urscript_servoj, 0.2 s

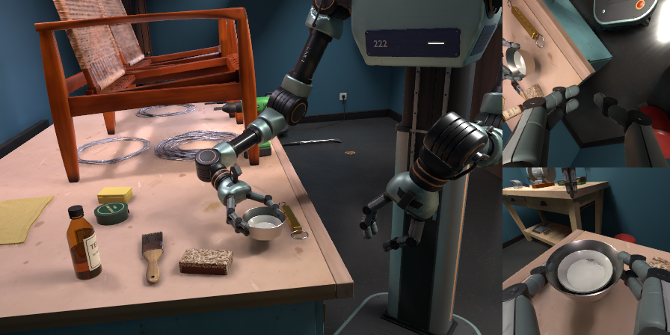R joints 10 21 63 90 -83 -13, 485 -200 67, 17 91 -38, 98 -19 -2, 90, tips 0 -57 146, 12 53 147, -12 48 147. L joints 16 -2 93 28 -105 -82, 501 109 125, 2 -48 -87, 1 88 -48, 21, tips 0 20 145, 12 -18 147, -12 -19 147. Torso joints 791. Camera 1198 409 537, -71 -62 -33, -65 76 -6
servoj([0.1749, 0.3618, 1.0941, 1.5635, -1.4507, -0.2281]) # right
rq_move(72) # right
set_thumb([0.000, -0.057, 0.146]) # right
set_index([0.012, 0.053, 0.147]) # right
set_middle([-0.012, 0.048, 0.147]) # right
servoj([0.2712, -0.0428, 1.6217, 0.4817, -1.8292, -1.4261]) # left
rq_move(212) # left
set_thumb([0.000, 0.020, 0.145]) # left
set_index([0.012, -0.018, 0.147]) # left
set_middle([-0.012, -0.019, 0.147]) # left
set_torso([0.791])

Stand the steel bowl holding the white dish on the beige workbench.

servoj([0.1345, 0.4686, 1.0446, 1.7203, -1.4301, -0.2899]) # right
rq_move(102) # right
set_thumb([0.000, -0.033, 0.146]) # right
set_index([0.012, 0.030, 0.146]) # right
set_middle([-0.012, 0.031, 0.145]) # right
servoj([0.2705, -0.0430, 1.6229, 0.4808, -1.8295, -1.4262]) # left
set_thumb([0.000, 0.020, 0.146]) # left
set_index([0.012, -0.018, 0.146]) # left
